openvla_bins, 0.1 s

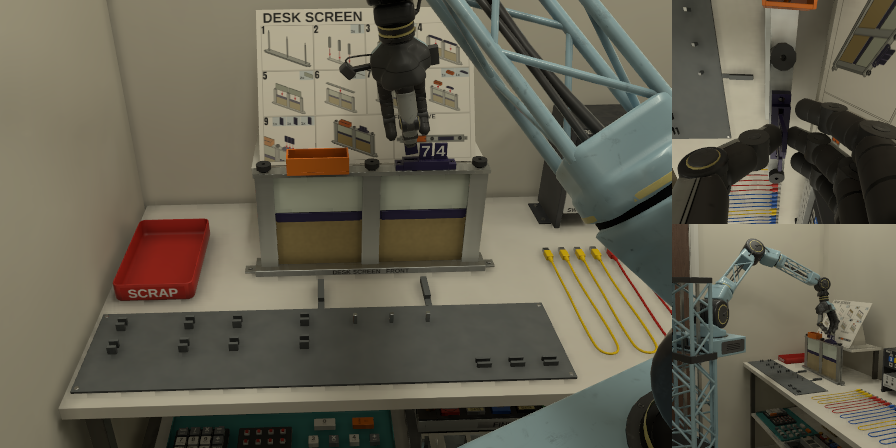R 131 -167 1186, 17 79 59, -4 -59 81, 1, tips 0 -14 176, 30 19 178, 0 10 178, -30 19 178. Base. Camera 761, -1 -86 -52

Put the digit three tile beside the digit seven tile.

129 129 128 128 128 128 0 128 128 128 128 128 128 128 128 128 128 128 128 128 128 128
